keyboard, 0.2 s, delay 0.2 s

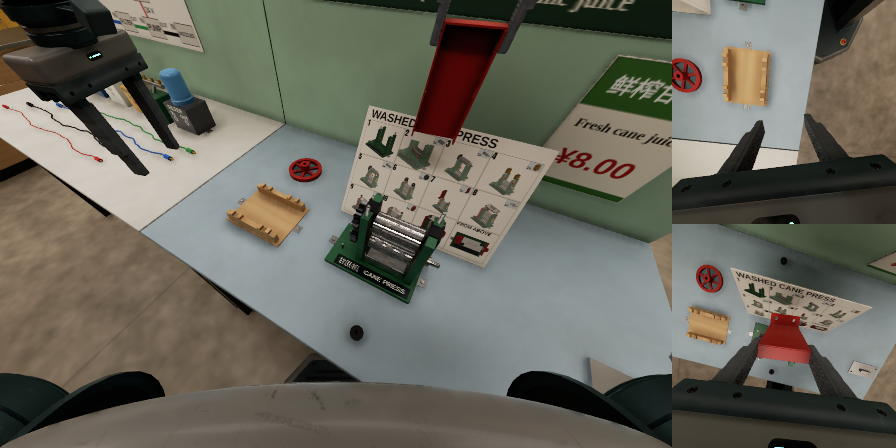R 189 91 400, 0 100 0, 93 0 -37, 80. L -331 249 349, 0 100 0, -26 0 -97, 69. Base. Head 0 52. Camera 1379, 0 80 61, 100 0 0

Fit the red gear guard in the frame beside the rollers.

R> a35 f2 s10 q8 x10
